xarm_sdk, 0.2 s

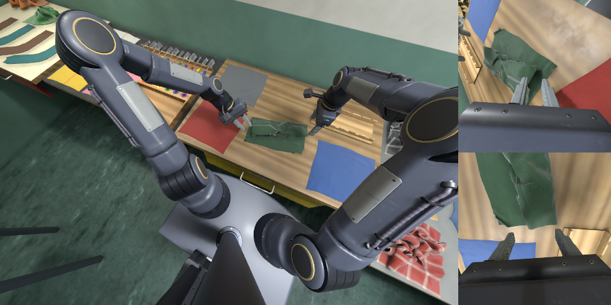R 519 -90 912, 0 0 -100, 97 24 0, 76. L 392 157 885, 16 -62 -77, -56 58 -58, 26. Base. Head 30 66. Camera 24 30 1463, 35 20 -92, 50 -87 0
right.set_servo_cartesian([519.4, -90.1, 911.9, -179.8, 0.1, 103.7])
right.set_gripper_position(585)
left.set_servo_cartesian([392.5, 156.9, 885.5, -142.9, -14.9, -147.0])
left.set_gripper_position(200)
base.move(0.0, 0.0, 0.0)
head.move(29.7, 66.1)

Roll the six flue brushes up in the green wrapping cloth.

right.set_servo_cartesian([519.3, -90.0, 912.0, -179.8, 0.1, 103.7])
left.set_servo_cartesian([388.1, 158.8, 876.1, -136.7, -11.0, -153.9])
